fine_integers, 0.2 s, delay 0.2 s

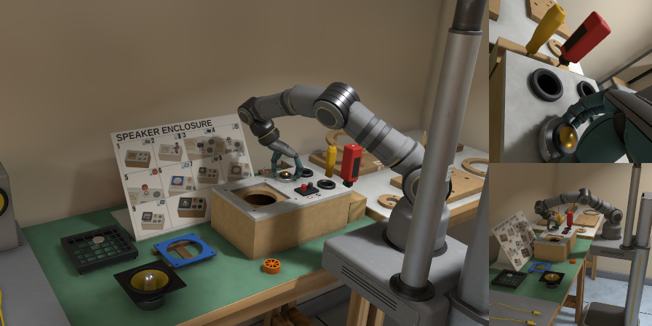R 479 62 140, 0 -1 -100, -71 -70 1, 44, tips 10 11 104, 22 67 106, 6 68 106. Base. Camera -555 937 729, 76 -53 -38, -56 -83 5
47910,6205,13952,28908,-12134,37,4388,991,1116,10430,2155,6716,10554,601,6811,10551,0,0,0

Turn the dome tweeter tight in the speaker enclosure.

47900,6363,13904,28844,-12316,65,4431,995,1038,10441,2150,6834,10558,600,6904,10551,2,19,1
